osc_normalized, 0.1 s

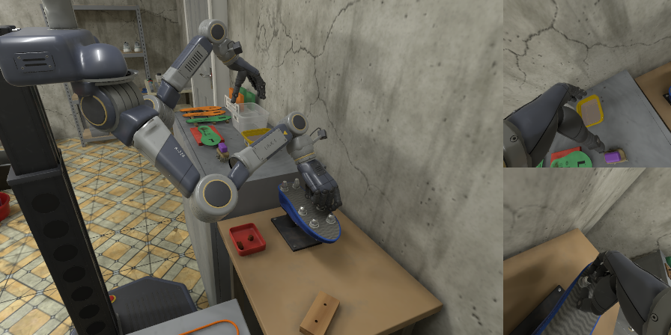R 524 -435 140, 0 0 -100, 13 -99 0, 18, tips 17 24 106, 17 70 108, 6 44 72, -10 41 61, -22 40 56. L 521 -50 363, 0 0 -100, -100 0 0, 96, tips 15 12 123, 21 -106 124, 4 -106 125, -13 -107 122, -28 -104 102. Base. Camera 23 -895 608, 46 76 -47, 86 -52 0

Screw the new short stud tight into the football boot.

[0.002, -0.003, 0.013, 0.000, 0.000, 0.000, 0.63, 0.000, 0.000, 0.000, 0.000, 0.000, 0.000, 0.000, 0.000, 0.000, 0.000, 0.001, 0.007, 0.004, -0.001, 0.006, 0.000, 0.000, 0.000, 0.000, 0.000, 0.000, -1.00, 0.000, 0.000, 0.000, 0.000, 0.000, 0.000, 0.000, 0.000, 0.000, 0.000, 0.000, 0.000, 0.000, 0.000, 0.000, 0.000, 0.000, 0.000]
